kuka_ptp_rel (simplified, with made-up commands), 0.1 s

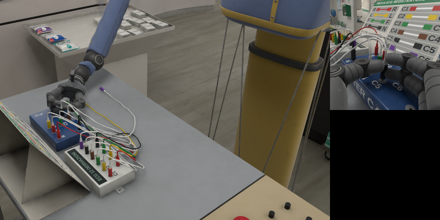R joints 8 61 -50 87 23 31 143, 744 -438 78, 79 61 -3, 61 -79 7, 1, tips 0 -13 159, 15 9 160, -15 11 161. Torso joints 927. Base. Camera 1383 606 836, -64 -55 -54, -67 75 3

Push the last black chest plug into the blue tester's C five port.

PTP_REL {A1 -0.02, A2 -0.06, A3 0.02, A4 -0.07, A5 -0.01, A6 0.06, A7 -0.03}
GRIP(0.0)
